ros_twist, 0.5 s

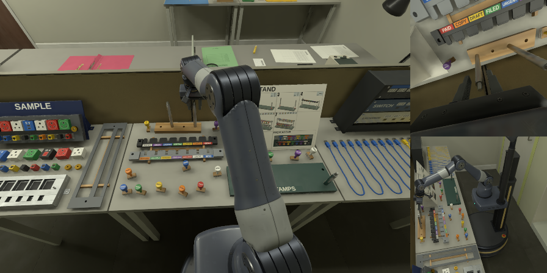R 674 165 153, 17 -1 -99, 5 100 0, 38. Head -3 50. Camera 19 150 717, 64 -3 -77, -5 -100 0

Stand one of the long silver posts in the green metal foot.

twist: {linear: {x: 0.000, y: -0.001, z: -0.013}, angular: {x: 0.00, y: 0.00, z: 0.02}}
gripper: {position: 0.000}
head: {pan: 0.00, tilt: 0.00}
